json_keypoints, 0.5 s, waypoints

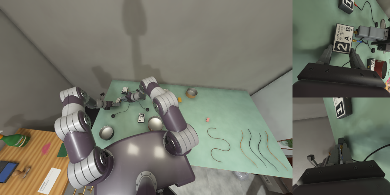R 570 60 60, 42 75 -51, -22 -46 -86, 14. L 532 138 40, 23 -63 -74, -43 -75 50, 54. Base. Camera 14 -17 844, 54 -15 -83, -26 -97 0
{"right": {"points": [519.3, -30.6, 120.5, 573.8, 67.3, 74.3, 566.4, 52.0, 45.4]}, "left": {"points": [504.0, 213.1, 128.7, 515.6, 109.8, 58.2, 547.8, 165.4, 21.0]}, "base": [0.0, 0.0, 0.000]}

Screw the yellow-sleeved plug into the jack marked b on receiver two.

{"right": {"points": [517.7, -33.0, 121.4, 557.2, 67.8, 67.0, 580.1, 46.6, 54.8]}, "left": {"points": [504.8, 213.7, 128.7, 518.3, 114.1, 55.6, 546.0, 162.3, 23.5]}}
